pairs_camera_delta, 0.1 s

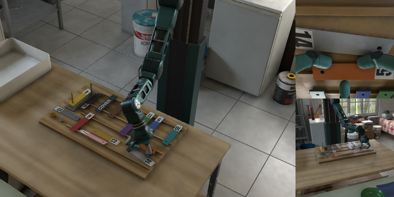R -15 223 1773, 10 63 77, -46 -66 59, 47, tips 0 -32 136, 27 16 136, -27 16 136. Base. Camera 1326, 3 -77 -64

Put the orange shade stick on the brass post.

position x=+0 y=+1 z=+2 grip=+1 thumb thumb_x=+0 thumb_y=+0 thumb_z=+0 index index_x=+0 index_y=+0 index_z=+0 middle middle_x=+0 middle_y=+0 middle_z=+0
